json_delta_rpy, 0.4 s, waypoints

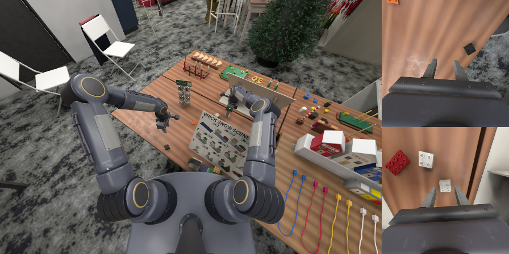R 663 -292 51, 0 0 -100, 87 -49 0, 46. L 481 162 111, 0 0 -100, -97 24 0, 42. Base. Head 0 58. Camera 47 2 834, 52 0 -85, 0 -100 0

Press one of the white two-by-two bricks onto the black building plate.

{"right": {"position": {"x": 0.3, "y": -1.0, "z": -0.4}, "rotation": {"roll": 0.1, "pitch": -0.2, "yaw": 0.0}}, "left": {"position": {"x": 0.5, "y": -1.0, "z": 0.0}, "rotation": {"roll": 0.1, "pitch": -0.2, "yaw": 0.0}}, "base": {"forward": -1.7, "left": -0.7, "turn_left": 0.0}, "head": {"pan": 0.1, "tilt": -0.1}}
